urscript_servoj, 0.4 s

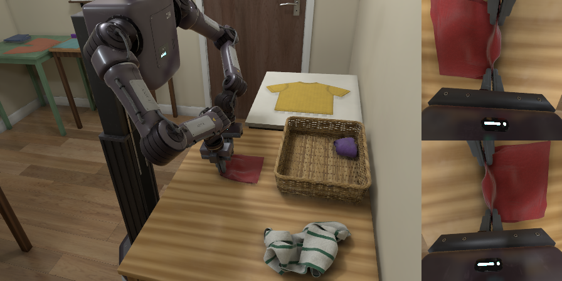R joints 46 30 -95 105 -53 -44 58, 296 -13 24, 10 18 -98, 99 -3 10, 4. L joints 37 47 -86 111 -49 -41 41, 297 98 24, 9 -19 -98, -100 0 -9, 3. Torso joints 816. Base. Camera 621 -984 820, -29 79 -54, 95 30 -8
servoj([0.7950, 0.5259, -1.6654, 1.8252, -0.9190, -0.7678, 1.0065]) # right
rq_move(246) # right
servoj([0.6442, 0.8194, -1.4987, 1.9421, -0.8540, -0.7218, 0.7199]) # left
rq_move(248) # left
set_torso([0.816])
set_base([0.000, 0.000, 0.0000])

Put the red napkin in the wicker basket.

servoj([0.7966, 0.5254, -1.6620, 1.8274, -0.9307, -0.7684, 1.0144]) # right
rq_move(241) # right
servoj([0.6461, 0.8209, -1.4961, 1.9452, -0.8638, -0.7226, 0.7274]) # left
rq_move(243) # left
